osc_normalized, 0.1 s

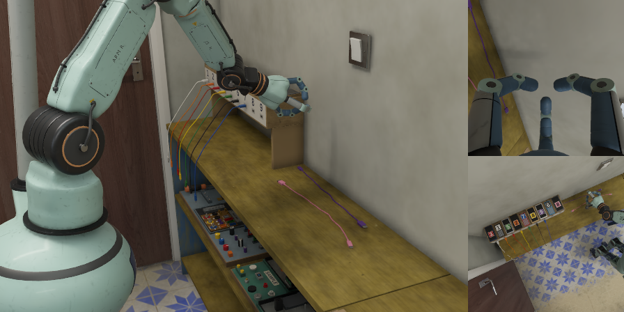R 639 179 1032, 87 -4 -50, 37 -61 70, 27, tips 0 -22 133, 18 11 133, -19 11 133. Base. Camera -122 -1028 1460, 38 85 -37, 90 -42 -5

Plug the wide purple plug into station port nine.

[0.003, -0.026, -0.026, -0.086, 0.023, 0.072, 0.62, 0.000, 0.000, 0.000, 0.000, 0.000, 0.000, 0.000, 0.000, 0.000, 0.000, 0.000, 0.000]
